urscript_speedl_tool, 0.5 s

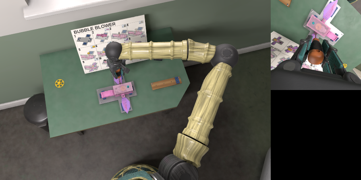R -99 1196 547, 0 100 0, -86 0 -51, 30. Base. Camera 2141, 0 94 35, 100 0 0

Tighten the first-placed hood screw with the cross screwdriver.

speedl(in_tool([-0.001, 0.002, 0.013, 0.00, 0.00, 0.00]), a=5)
rq_move(209)
set_base([0.000, 0.000, 0.000])
